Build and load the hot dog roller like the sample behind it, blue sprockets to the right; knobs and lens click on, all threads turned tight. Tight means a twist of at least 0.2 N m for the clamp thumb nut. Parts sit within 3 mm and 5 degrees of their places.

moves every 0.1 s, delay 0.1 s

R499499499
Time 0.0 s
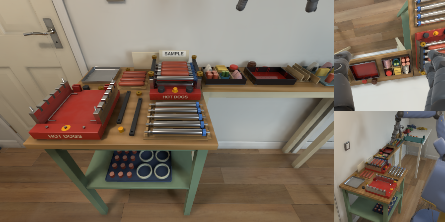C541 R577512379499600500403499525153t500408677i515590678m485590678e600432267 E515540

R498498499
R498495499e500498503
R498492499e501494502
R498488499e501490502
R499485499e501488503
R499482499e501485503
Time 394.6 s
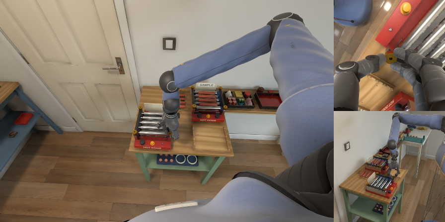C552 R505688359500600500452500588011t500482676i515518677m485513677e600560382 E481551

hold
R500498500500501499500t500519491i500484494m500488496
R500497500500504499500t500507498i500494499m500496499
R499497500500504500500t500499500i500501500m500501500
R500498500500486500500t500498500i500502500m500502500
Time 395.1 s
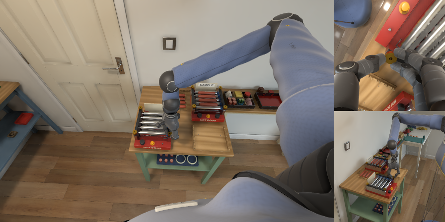C552 R505688358500600500456500590012t500482676i515518678m485513678e600560382 E481551

R500498500500464500500e501493500
R500498500500454499500t500500499
R499499500500452499500
R499499499499451500500i500499499e500496499
R499499499499451500500m500501500
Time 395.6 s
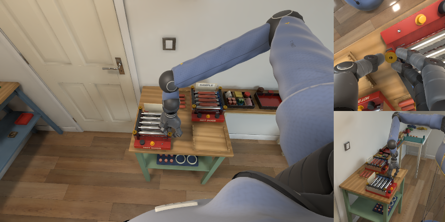C552 R505688359500600500413500550017t500479676i515522678m485515678e599558382 E481551

R499498499500451500500i500498499e500492501
R499499499500451500500m500501499
R499498499500451500500e498492500
R499499499500452500500t500501500i500498499
R499499499500451500500
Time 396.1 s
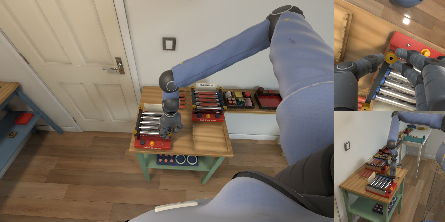C552 R505689359500600500407500463017t500479675i515522678m485516677e597554383 E481551

R499499499500451499500i500497499m500499500
R499498499500451499500e495492502
R499498498500457500500
R500499498500476500500t500501500
R501498499500492500500i500498500
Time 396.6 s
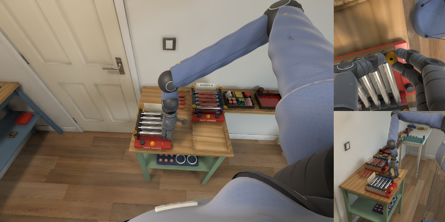C552 R504688360500600500468500405017t500479676i515520677m485516677e595551384 E481551

Rm500498500
R500499499i500499500m500498500
Rt500502500
Rt500501500m500499500
Rt500511496i500492498m500492497
Rt500520492i500485495m500484494
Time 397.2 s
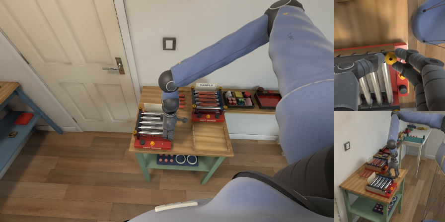C552 R504688360500600500475500403016t500480676i515520677m485517678e595551384 E481551

Rt500524489i500482493m500480492
Rt500523489m500481492
R500498499500506500500t500524489i500482493m500480492
R499498499500512500500e502499500
R499499499501519499500t500523489
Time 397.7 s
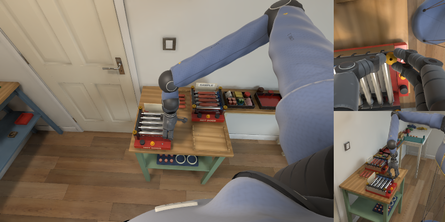C552 R504688360500600500474500403012t500482675i515517677m485515677e595551384 E481551

R499498499501525499500t500519491i500485494m500483493
R500498499500528500500t500515494i500488496m500486495
R500499500500528500500
R500499500501528500500t500518492i500486495m500484494e505503499
R500499500501529500500t500521490i500483493m500482492
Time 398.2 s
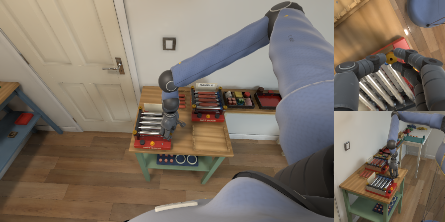C552 R505689360500600499438500422012t500482676i515518677m485515678e596553384 E481551

R500499500501529500500t500523488i500481492m500480491
R500499500500528500500
R500498500500528500500t500523489e506502498
R500498500501528500500
R499498500501528500500
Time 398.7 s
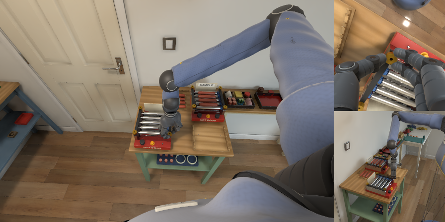C552 R505688359500600499405500468011t500483675i515517677m485515677e598554383 E481551

R500498500501528500500
R500498500501529500500
R500498500501529499500e503501500
R500498501500528499500
R500498501500528500500
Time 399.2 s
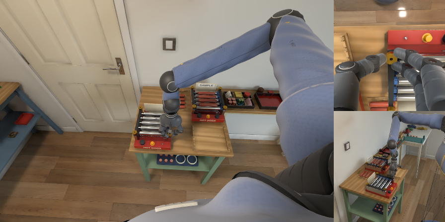C552 R505689359500600500402500520011t500483675i515517677m485515677e599557383 E481551

R500498501501528500500
R500498501501528500500e503503498
R500498501501529499500
R500498501501529499500
R500498501500528500500
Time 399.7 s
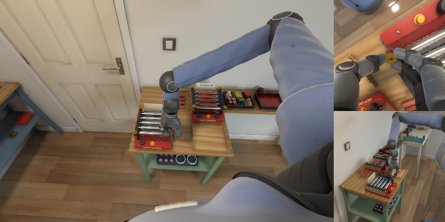C552 R505689359500600500424500565011t500482675i515517677m485514677e599559382 E481551

R501498501500527500500e506501498
R501498501501519500500
hold
hold
R501498501500505499500t500520491i500485494m500485494
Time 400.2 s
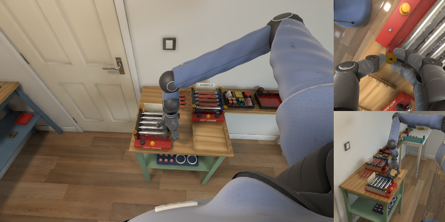C552 R505688359500600500453500588011t500482676i515517677m485514677e600560382 E481551

R500498501t500509497i500494498m500493498
R500498501500487500500t500499500i500501500m500501500
R501498501500465500500t500498500i500502500m500502500
R501499501500454500500i500502500e500493500
R500499501500451500500
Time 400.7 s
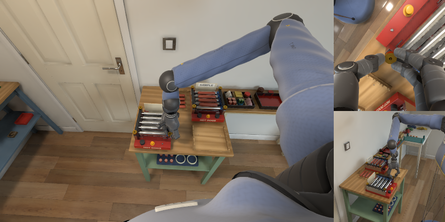C552 R505688359500600499445501583014t500480676i515518677m485515678e600560382 E481551

R499499500500452500500m500501500
R499499498500452500500e499495500
R499498499500451500500i500497499
R499498500500451500500e499491501
R499499499500451500500t500501499
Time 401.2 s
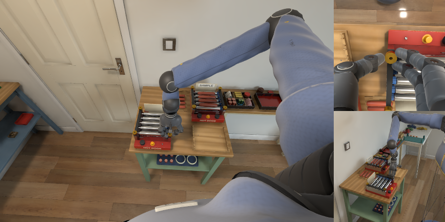C552 R505689359500600500400500501017t500479676i515521677m485516677e598557383 E481551

R499498499500451500500i500497499
R499499499500451499500i500496499e498494502
R499499499500450499500
R499499499500450500500e497492502
R499499498500450500500
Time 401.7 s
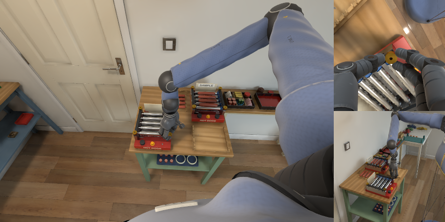C552 R504689360500600500438500422017t500479675i515521677m485517677e596553384 E481551

R500499498500450500500i500496498e498493501
R500499499500450499500
R499499499500450499500t500501500m500499499e497492501
R499499498500450500500m500498499
R499498498500450500500e499492500
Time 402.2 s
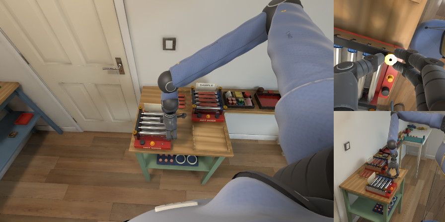C552 R504689359500600500525500403016t500479675i515518676m485518678e593549385 E481551

R500499497499451500500i500499500m500498499
R499498498499450500500e498491500
R500498498500450500500i500500501
R500498497500450500500i500501501
R500498497500450500500m500498500e495491501
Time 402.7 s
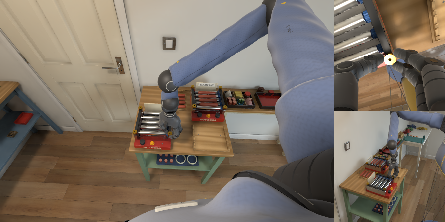C552 R504688359500600500592500461016t500479676i515518676m485517677e590543385 E481551

R500499497500450499500
R500499498500450499500
R501500497499451500500t500503499
R501498498499451500500e500492499
R502499499500450500500t500504499
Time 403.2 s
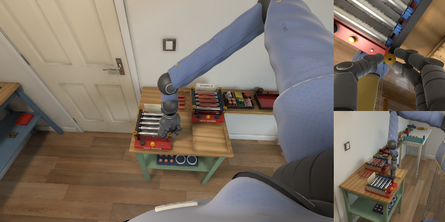C552 R504690358501600500591499541017t500478676i515518677m485516677e587541386 E481551

R501498499500450500500i500499500e496489500
R500498499499450500500t500504499m500501500
R500498500500450500500
R501499500500461500500
R500499499500480500500
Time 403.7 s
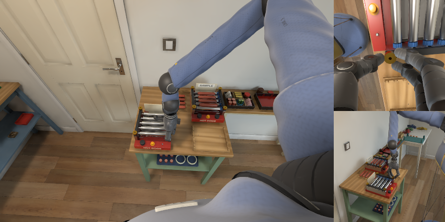C552 R505689358500600500514500599017t500479676i515519677m485516677e584535386 E481551

R500499499t500504498i500498499
hold
hold
Rt500500501i500501501m500497501
Rt500498501i500502501
hold
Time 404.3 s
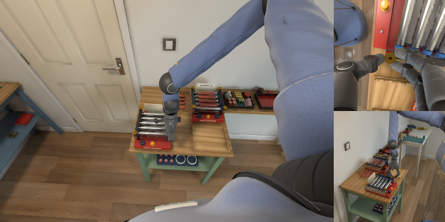C552 R505689358500600500496500600017t500479676i515519677m485516677e584535386 E481551

Rm500495500
Rm500495500
Rm500495500
Rt500504498i500497499m500497498
Rt500511496i500492497m500493496
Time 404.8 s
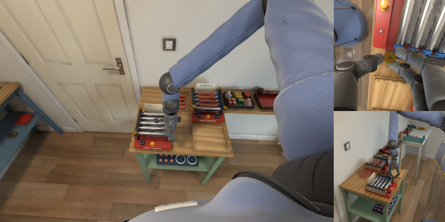C552 R505689358500600500497500600017t500477677i515521678m485511679e584535386 E481551

R499499498500502500500t500512496i500491497m500492496
R499498498500507500500t500512496i500491497m500491496e510511498
R500498499500514500500t500514495i500489497m500489496e519521497
R500498499500521500500t500516493i500487495m500487494e525530496
R499498499501526500500t500519492i500485494m500486493e519526497
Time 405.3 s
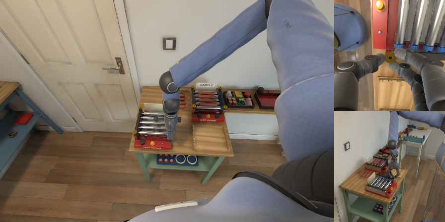C552 R505689358500600499511501599012t500480676i515518677m485509677e587538385 E481551

R499498499501528500500t500518493i500487495m500489495
R498498499501528500500t500518492
R498498499500528500500t500520491i500485494m500488494
R498498500500528500500t500523489i500483493m500485493
R498498500501528500500t500524489i500482493
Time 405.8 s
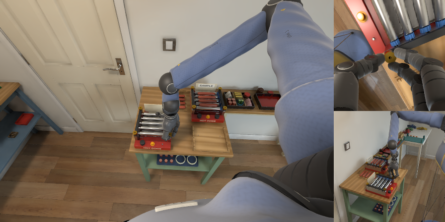C552 R505690358500600500554500584011t500480676i515518677m485508677e592548385 E481551

R499498500501527500500e503502499
R499498500501528500500
R499498501500528500500
R499498501500528500500
R499498501501528500500
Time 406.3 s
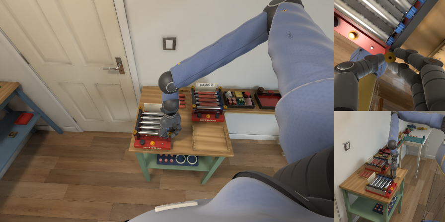C552 R504688358500600499588500547010t500480676i515518677m485507676e593548385 E481551

R499498501501528500500e503502500
R499498502501528500500
R499498502501528500500
R499498502500528500500
R500498502500528500500
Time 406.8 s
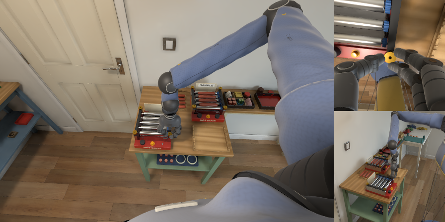C552 R504689358500600500600500493010t500480676i515518677m485508676e594551384 E481551

R500498502501528499500
R500498502501528499500e502501500
R500498502501528500500
R501498502501528500500
R501498502501528500500
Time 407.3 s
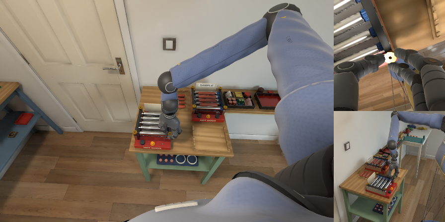C552 R504689358500600499586500449010t500480676i515518677m485508677e595554384 E481551

R501498502501528500500e505500499
R502498502500528499500i500481492m500486494
R502498502500528499500
R502498502501527499500
R502498502501528500500
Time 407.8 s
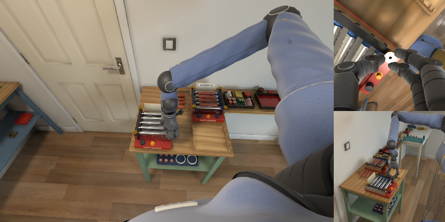C552 R503689359500600499545499411010t500481676i515518677m485508677e596555384 E481551

R502498501501528500500
R503498501501528500500e506501498
R503498501501527499500
R503498501500527499500
R503498500500528499500e504496500
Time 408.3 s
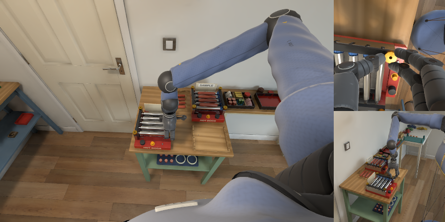C552 R503689359500600500496500400010t500481675i515519677m485508677e598557383 E481551

R503498500501528500500
R503498499501527499500e502497500
R503498499501528499500
R503498499500528499500t500522489i500479491
R503498499500528500500
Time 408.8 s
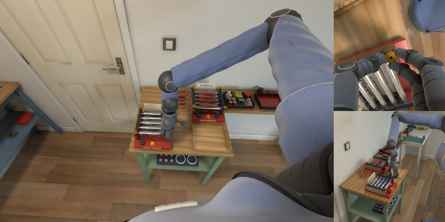C552 R504689360500600500447500415010t500481675i515519677m485508677e598557383 E481551

R503498498500528500500e505503497
R503498498501527499500
R502498498501527499500
R502498498500528499500t500523489i500477490m500484493
R502498498500528499500e505503499
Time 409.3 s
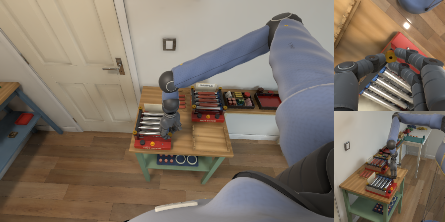C552 R504689360500600500412500452010t500482675i515519677m485508677e600560382 E481551

R502497498500527499500
R502497497500525500500
R501498498500515500500
R501498498500505499500
hold
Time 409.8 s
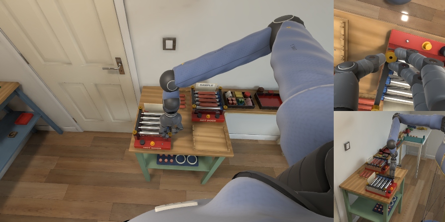C552 R505689360499600500401499489010t500482675i515519677m485508677e601561381 E481551

hold
R501497497500511500500e503497499
R501497497501523500500
R501498497500527499500
R501498497500527499500
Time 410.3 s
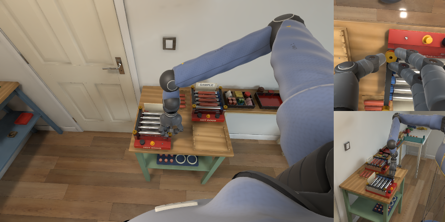C552 R505688360500600500401500511010t500482675i515519677m485508677e601560381 E481551

R500497497500528500500
R500497497500528500500e504501498
R500498497500527499500
R499498498500528499500
R499497498500528500500m500486494
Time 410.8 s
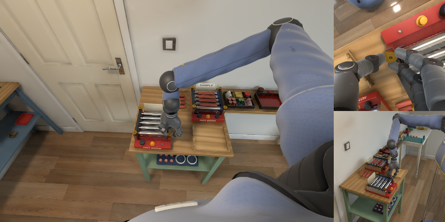C552 R505689359500600500419500558010t500481675i515519677m485508677e601563381 E481551

R499497498500528500500
R499498498500527500500t500521490i500478490m500488495e503500499
R499497498500525500500t500517493i500482493m500491497
R499497498500516500500t500516494i500483493m500492497
Rt500519492i500481492m500490496
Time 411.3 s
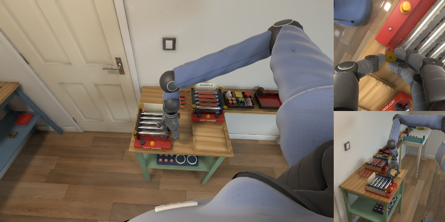C552 R505689359500600500455500589010t500481676i515519677m485508678e602564381 E481551

Rt500517493i500483493m500492497
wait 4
R499497499
hold
hold
R497496498501505500500t500509497i500491497m500496499
R496496497t500501500i500499500m500499500
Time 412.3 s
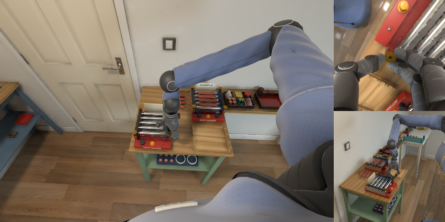C552 R505689359500600500457500590011t500480676i515519677m485508678e602565380 E481551

R496496498500487500500t500499500i500502500m500501500
R497496498500465500500t500498500i500503500m500502500
R497497498500454500500t500498499m500503499e500495500
R498498498500452499500i500502500
R499498499500452499500i500499500e500492501
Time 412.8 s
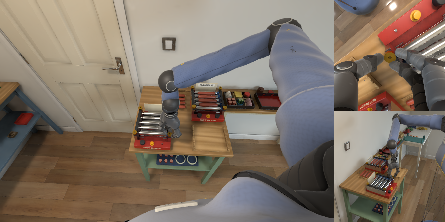C552 R504688359500600501422500562018t500477676i515521678m485512678e601564381 E481551

R499499499499451500500i500497500
R499499499499451500500
R500499498500451499500e501494501
R500499498500452499500
R499499498499451499500t500502500e501494501
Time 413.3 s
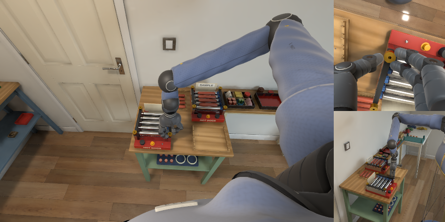C552 R504688359500600501402500478018t500476676i515520678m485513678e599560382 E481551

R499499498499450499500t500503500m500499500
R500499498500450500500i500499499e499492500
R500499498500450500500
R500499498500450499500
R500499498500450499500e498493501
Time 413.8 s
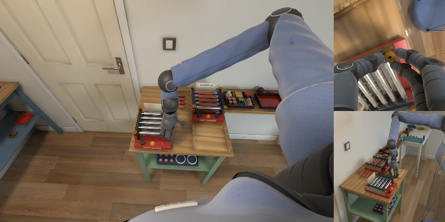C552 R504688359500600501457500410016t500478676i515520678m485512678e598556383 E481551

R500499498499450499500t500501500i500498499
R500499498499450499500m500499500
R500499498500450499500t500501500i500497499e499495501
R500499499500450500500
R500499499500449500500
